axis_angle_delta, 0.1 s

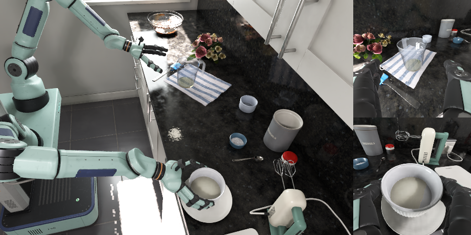R 767 -586 85, 87 -24 -42, -27 -96 0, 118, tips 0 -71 177, 15 71 179, -15 69 178. L 763 158 139, 88 -32 -34, -34 -94 0, 152, tips 0 92 177, 15 -90 178, -15 -90 178. Camera 497 -1004 913, 22 67 -71, 97 -25 6

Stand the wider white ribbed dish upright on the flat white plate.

right position: -0.1 -0.2 -0.8; rotation: -0.06 -0.02 -1.00 1.5; gripper: 10.3; thumb: 0.0 3.2 0.0; index: 0.0 -2.4 0.1; middle: 0.0 -2.8 0.0
left position: 0.0 0.0 0.0; thumb: 0.0 0.0 0.0; index: 0.0 0.0 0.0; middle: 0.0 0.0 0.0
